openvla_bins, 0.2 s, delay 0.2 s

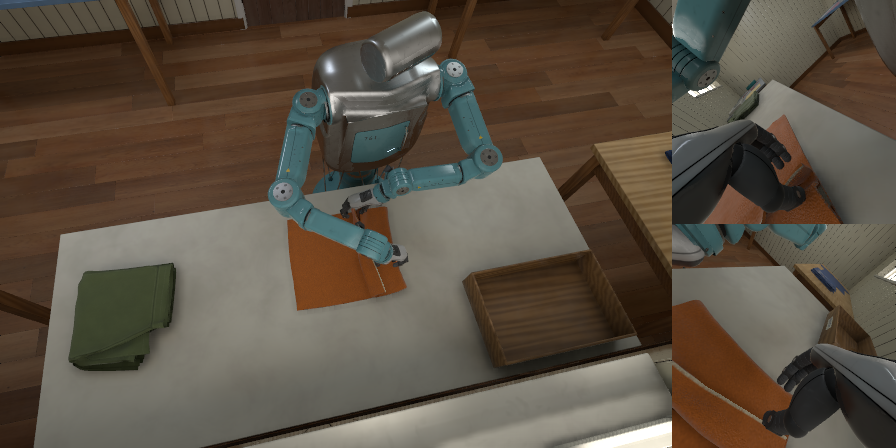R 160 121 1197, -16 47 87, 96 -11 24, 40, tips 15 19 124, 21 74 125, 5 74 126. L 62 -41 1325, -16 47 87, 96 -11 24, 37, tips 15 -20 125, 21 -72 126, 4 -72 125. Base. Camera 1208, 3 -45 -89

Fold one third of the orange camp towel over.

128 128 128 128 128 128 107 128 128 128 128 128 128 128 128 128 129 127 130 128 130 126 64 128 126 128 128 130 128 128 130 128 128 128 128
